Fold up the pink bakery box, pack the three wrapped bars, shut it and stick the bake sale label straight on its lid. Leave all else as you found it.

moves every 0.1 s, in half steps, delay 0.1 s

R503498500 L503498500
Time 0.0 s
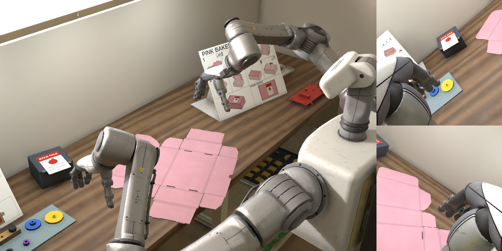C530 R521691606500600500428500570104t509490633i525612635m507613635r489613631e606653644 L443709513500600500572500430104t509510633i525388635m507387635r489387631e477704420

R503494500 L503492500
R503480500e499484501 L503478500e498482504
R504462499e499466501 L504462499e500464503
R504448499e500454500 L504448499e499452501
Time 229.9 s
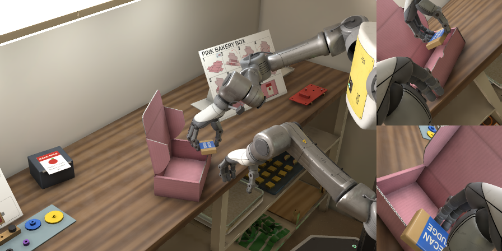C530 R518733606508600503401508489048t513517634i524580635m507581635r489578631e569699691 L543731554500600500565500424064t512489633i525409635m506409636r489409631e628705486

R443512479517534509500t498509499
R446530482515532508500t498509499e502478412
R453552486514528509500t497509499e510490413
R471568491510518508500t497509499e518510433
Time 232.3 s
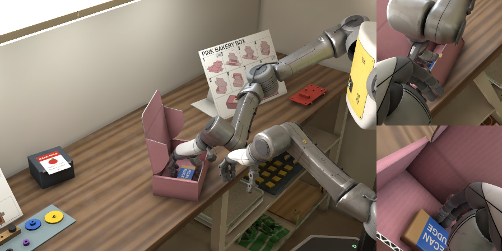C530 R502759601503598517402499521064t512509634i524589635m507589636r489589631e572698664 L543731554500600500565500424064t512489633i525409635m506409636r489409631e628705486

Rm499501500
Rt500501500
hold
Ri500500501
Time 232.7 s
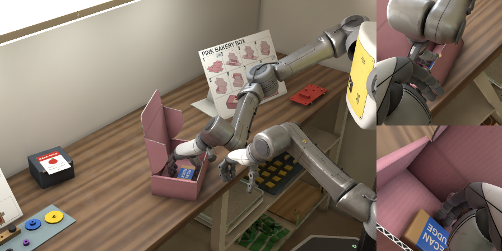C530 R502759601503598517402500521066t512511634i525595635m506591636r489591631e572699664 L543731554500600500565500424064t512489633i525409635m506409636r489409631e628705486

Ri500499501
Ri500498501
R501498501i500502500
R501466501t500505500i500499500m500498500
R501424501500502500500t500509499i500496499m500497499
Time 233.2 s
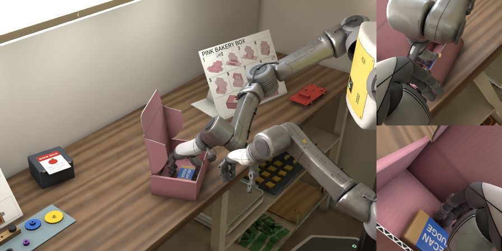C530 R501758601503598517402500521066t512511634i525595636m506591636r489591631e572698664 L543731554500600500565500424064t512489633i525409635m506409636r489409631e628705486

R511392509497498500500t500508499e474454528
R526386517493490495500t499496500i500497500m500502500e473456554
R556406535485474492500e478482598
R586434554479460489500e493510638
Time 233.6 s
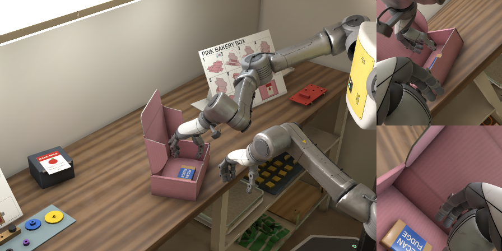C530 R505737603504599514401501516059t513515634i525591635m506590635r489591631e567691672 L543731553500600500565500424064t512489633i525409635m506409636r489409631e628705486

R595450573479460489500e507518648
R586452584483466491500
R569448594490478492500
R554446605497490497500
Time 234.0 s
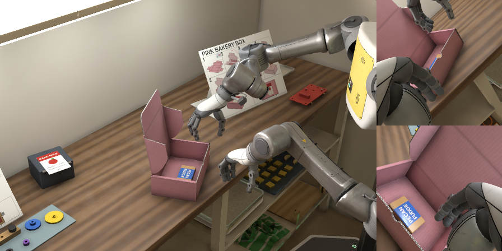C530 R523726618506600502401507489064t512511634i525591636m506591635r489591631e568694701 L543731554500600500565500424064t512489633i525409635m506409636r489409631e628705486

R547446611e526478606
R542446615
R539446615
R538446617
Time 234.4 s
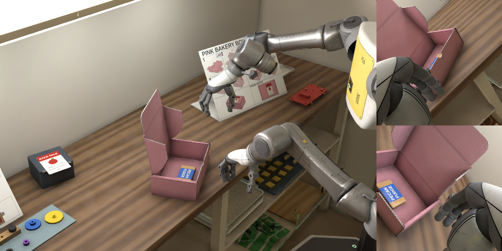C530 R532715641506600501401506486064t512511634i525591636m506591635r489591631e574690724 L543731554500600500565500424064t512489633i525409635m506409636r489409631e628705486

R535448617
R534446618500500500500
R535448619
R532450619501502499500
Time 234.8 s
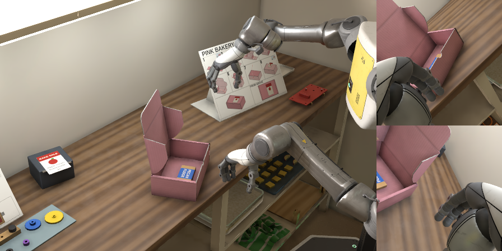C530 R538704665506600501401506486064t512511634i525591636m506591635r489591631e585684746 L543731554500600500565500424064t512489633i525409635m506409636r489409631e628705486

R531452621501504499500
R531452621500504500500e597446587
R531454621500504500500
R529456622500506500500
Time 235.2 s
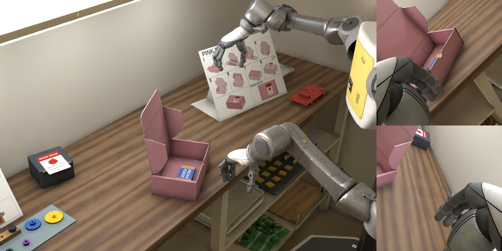C530 R545694690505600501401505489064t512511634i525591636m506591635r489591631e603675766 L543731554500600500565500424064t512489633i525409635m506409636r489409631e628705486

R529458622500508500500
R529460622500510500500
R526462622501510501500
R526466622503512500500
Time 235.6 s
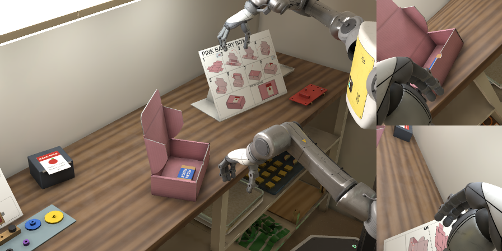C530 R550685716505600500400505494064t512511634i525591636m506591635r489591631e629662779 L543731554500600500565500424064t512489633i525409635m506409636r489409631e628705486

R523474606501512499500
R520482585500510500500
R516486572501510501500e564444493
R516486572501510501500e542504502
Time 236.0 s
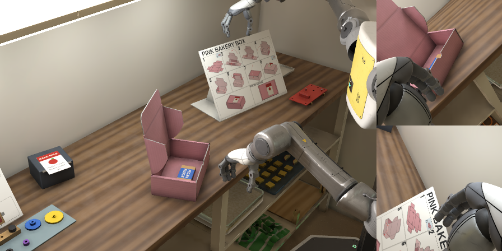C530 R554680737505600500400505502064t512511634i525591636m506591635r489591631e652644782 L543731554500600500565500424064t512489633i525409635m506409636r489409631e628705486

R521488595501516501500e529572514
R528494620500522500500e528598516
R530500632500524500500e531586510
R533508629501526501500
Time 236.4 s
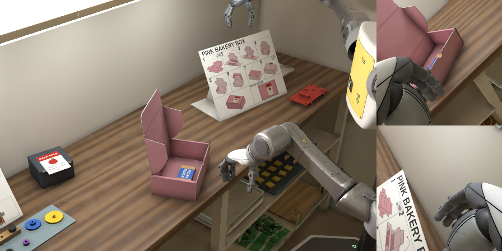C530 R558678758503600499401503514064t512511634i525591636m506591635r489591631e660654783 L543731554500600500565500424064t512489633i525409635m506409636r489409631e628705486

R533518624503530500500
R532532619503534500500
R532544616503534500500
R535556611503534500500
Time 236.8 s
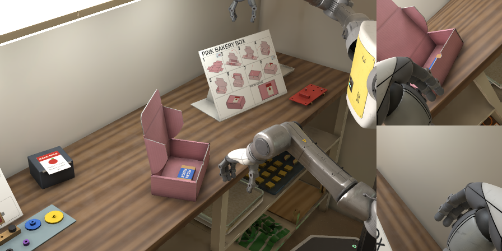C530 R564683785501600498407502535064t512511634i525591636m506591635r489591631e667668784 L543731554500600500565500424064t512489633i525409635m506409636r489409631e628705486

R538568605503534500500
R540576598503532500500
R542584591503530500500
R544588584503526500500e530542489
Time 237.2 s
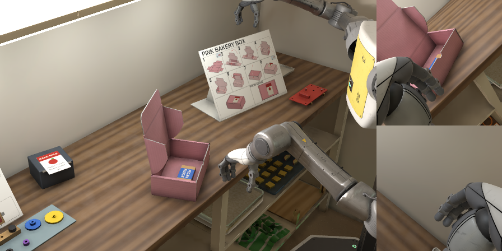C530 R572697807501600498417501556064t512511634i525591636m506591635r489591631e673679782 L543731554500600500565500424064t512489633i525409635m506409636r489409631e628705486

R543590580503524500500
R546592577503520500500
R547594576503516500500
R547594573503514500500
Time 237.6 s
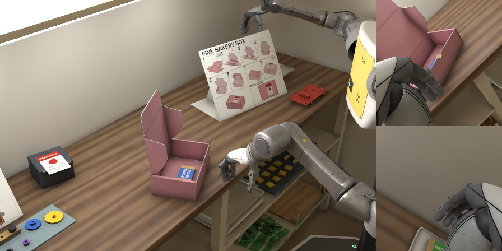C530 R581716825500600499427501568064t512511634i525591636m506591635r489591631e679687779 L543731554500600500565500424064t512489633i525409635m506409636r489409631e628705486

R545586567501510501500
R539576559501506501500
R534562547503504500500
R526546535
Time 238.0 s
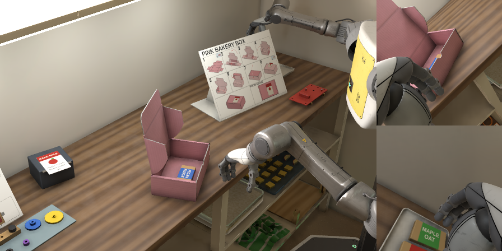C530 R590733840500600500432500573064t512511634i525591636m506591635r489591631e682695777 L543731554500600500565500424064t512489633i525409635m506409636r489409631e628705486

R515524516
R504508502
hold
hold
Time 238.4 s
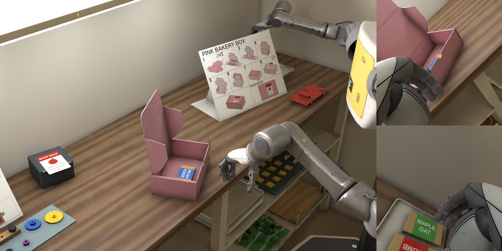C530 R592737844500600500432500573064t512511634i525591636m506591635r489591631e683698776 L543731554500600500565500424064t512489633i525409635m506409636r489409631e628705486

hold
hold
R502498496
R502496493
hold
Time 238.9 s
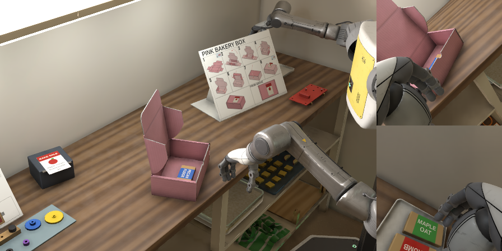C530 R592738843500600501432500573064t512511634i525591636m506591635r489591631e683698776 L543731554500600500565500424064t512489633i525409635m506409636r489409631e628705486

hold
hold
R506528495500492500500
R510556493499482501500
R513566494499480501500
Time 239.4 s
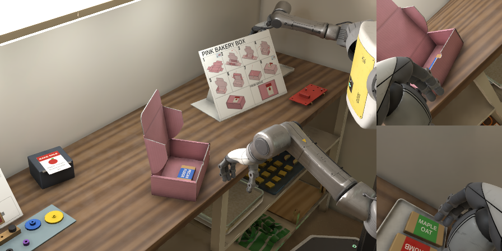C530 R592740843500600501430500572064t512511634i525591636m506591635r489591631e683699775 L543731554500600500565500424064t512489633i525409635m506409636r489409631e628705486

R510560493500482500500
R506550495
R503536494500496500500
R506522495
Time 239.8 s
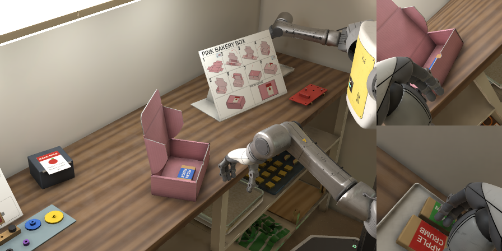C530 R594753842500600500422500563064t512511634i525591636m506591635r489591631e684703773 L544731554500600500565500424064t512489633i525409635m506409636r489409631e628705486

R507510493
R507506493
R506510495
R504510499m500499500
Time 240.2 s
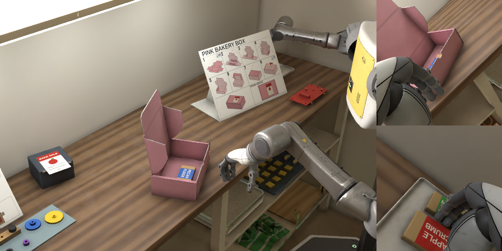C530 R595757841500600500422500563064t512511634i525591636m506591635r489591631e685705772 L543731554500600500565500424064t512489633i525409635m506409636r489409631e628705486

R503510497
R501506499
hold
Rm501502500
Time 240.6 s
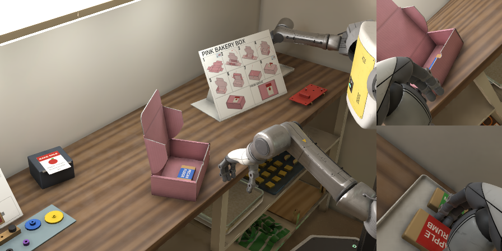C530 R595758841500600500422500563063t512511634i525591636m506589635r489591631e685706771 L543731554500600500565500424064t512489633i525409635m506409636r489409631e627705486

hold
Rt500501500i500499500m500499500r500498500
Rt501505500i500496500m500496500r500495500
hold
Rt501505500i500495500m500495500r500495500
Rt501504500i500495500m500495500r500495500
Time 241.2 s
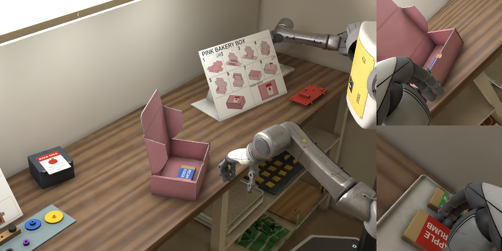C530 R595759841499600500422499563057t513514634i525588636m507587635r489587631e685706771 L543731554500600500565500424064t512489633i525409635m506409636r489409631e627705486

Rt501504500i500495500m500496500r500495500
Rt501504500i500495500m500496500r500495500
Rt500500499i500499500m500501500r500495500
Rt500505499i500498499m500499500r500499500
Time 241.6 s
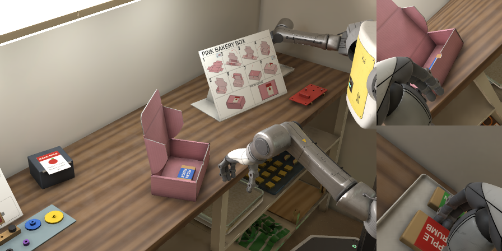C530 R595759841500600500422500563050t513517634i525583636m507582635r489581632e685706771 L543731554500600500565500424064t512489633i525409635m506409636r489409631e628705486

Rt501510499i500496499r500499500
Rt501509499r500498499
Rt500509500i500495500m500498500
Rt500508499
Rt500508499r500498500
Rt500509499
R501492499
R501468499500506500500
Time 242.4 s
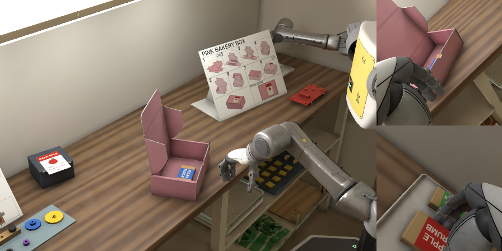C530 R595759841500600500422500563049t513517634i525582636m507582635r489581631e685706771 L543731554500600500565500424064t512489633i525409635m506409636r489409631e628705486

R501438499500512500500
R503404497500520500500t500509499i499495499m500498499
R498384491500522500500t500509499
R479386468500514500500t500509499
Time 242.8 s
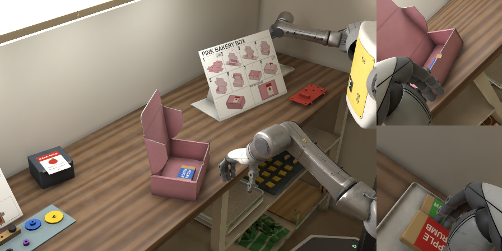C530 R595748841500600500428500569048t513518634i525582636m507582635r489581632e686702773 L543731554500600500565500424064t512489633i525409635m506409636r489409631e628705486

R456398443499502499500t500509499e486456521
R444406426499494499500t500509499e479456522
R443406422499490499500t500509499
R444404423499486499500t500509499
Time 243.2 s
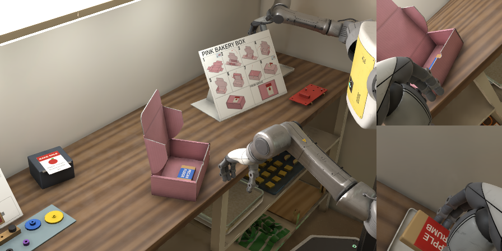C530 R588726831500600500431500572048t513518634i525582635m507582635r489581632e684694777 L543731554500600500565500424064t512489633i525409635m506409636r489409631e627705486

R447404424499484499500t500509499
R449404422497480500500t500509499
R449406419497476500500t500509499
R454410413499474499500t500509499
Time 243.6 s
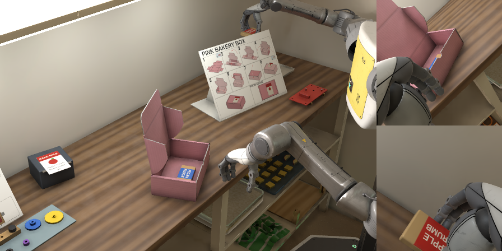C530 R576706815501600499423501564048t513518634i525582635m507582635r489581632e678684781 L543731554500600500565500424064t512489633i525409635m506409636r489409631e627705486

R458414406499470499500t500509499
R463422399499468499500t500509499e468444510
R466430391497466500500t500509499e464442508
R469442385497466500500t500509499e467444505
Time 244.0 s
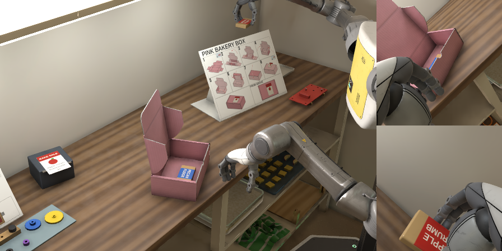C530 R567689796502600499412502547048t513518634i525582635m507582635r489581632e670673783 L543731554500600500565500424064t512489633i525409635m506409636r489409631e628705486

R469452379497466500500t500509499e467446503
R471464375499468499500t499509499
R473478371499468499500t499509499
R474490370497472500500t499509499
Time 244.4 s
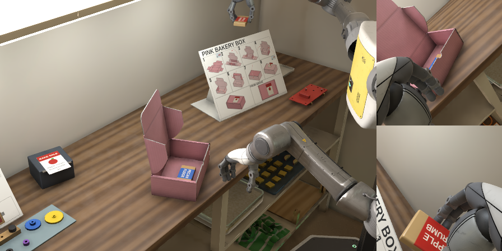C530 R560679771504600500403504525048t513518634i525582635m507582635r489581632e663661784 L543731554500600500565500424064t512489633i525409635m506409636r489409631e628705486

R477498373497476500500t499509499
R481504396497482500500t499509499
R488506422496486501500t499509499
R492506437496490501500t499509499e460512501
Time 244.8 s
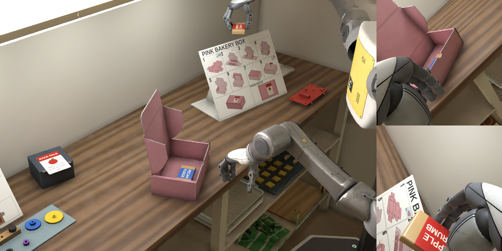C530 R555679746505600501400505508048t513518634i525582635m507582635r489581632e657642781 L543731554500600500565500424064t512489633i525409635m506409636r489409631e628705486

R489510434497490500500t499509499e434570511
R482518411497488500500t499509499m500498500e402594505
R477524388497488500500t499509499
R477528376499488501500t499509499
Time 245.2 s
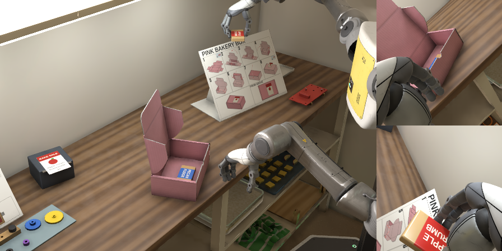C530 R552682731505600500400505500048t513517634i525582635m507582635r489581632e645651782 L544731554500600500565500424064t512489633i525409635m506409636r489409631e627705486

R477530373500488500500t499509499
R477532376499490499500t499509499
R477536378499492499500t499509499e380546441
R475540380500492500500t499509499e387542435
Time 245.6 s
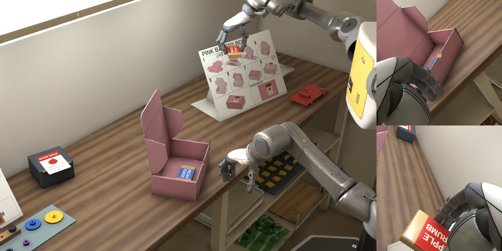C530 R546688704506600500400506492048t513517634i525582635m507582635r489581632e618666775 L543731554500600500565500424064t512489633i525409635m506409636r489409631e628705486

R476542381t499509499e392544425
R475546383497496500500t499509499
R472544382497496500500t499509499
R472546385t499509499
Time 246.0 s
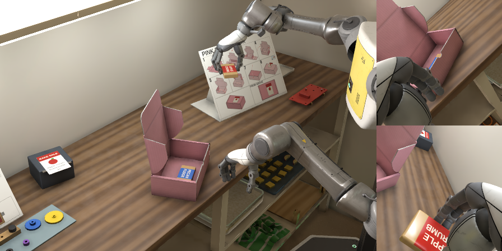C530 R541698679507600500401507488048t513517634i525582635m507582635r489581632e596675760 L543731554500600500565500424064t512489633i525409635m506409636r489409631e628705486

R473546387500498500500t499509499
R472548388t499509499
R469550388t499509499
R468552389t498509499
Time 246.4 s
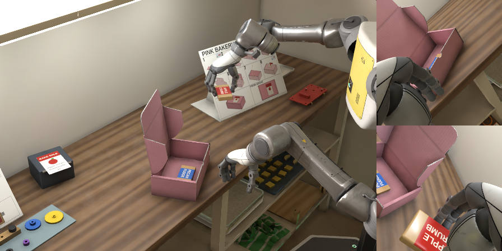C530 R534708654508600501401508486048t513517634i525582635m507582635r489581632e579684739 L543731554500600500565500424064t512489633i525409635m506409636r489409631e628705486

R466552391t498509499
R463552393497502500500t498509499e466520396
R462552395t498509499i500496500
R461550403499502501500t498509499
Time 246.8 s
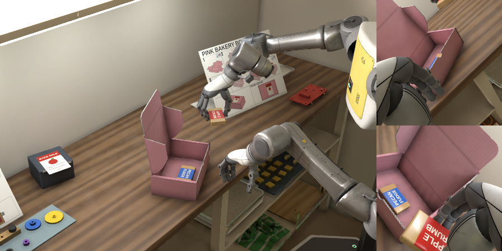C530 R527719630508600501401508487048t513517634i525582635m507582635r489581632e570690716 L543731554500600500565500424064t512489633i525409635m506409636r489409631e628705486

R463546415499502501500t498509499
R467538430t498509498i500495499
R474528448t498509499
R486516475497502500500t498509499
